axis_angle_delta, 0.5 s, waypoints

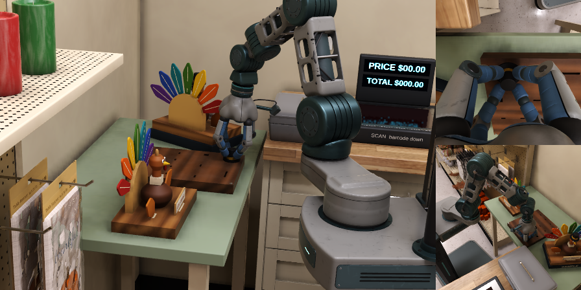R 287 -463 55, 10 -3 -99, 84 54 7, 25, tips 0 -23 158, 22 0 158, 0 21 158, -21 0 158. Camera 461 1396 721, -7 -94 -33, -100 6 4

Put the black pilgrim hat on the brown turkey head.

position: 3.0 5.6 4.8; rotation: -0.07 0.99 -0.08 0.5; gripper: 0.5; thumb: 0.0 1.7 -0.9; index: -2.3 0.0 -1.3; middle: 0.0 -2.6 -1.4; ring: 2.3 0.0 -1.3
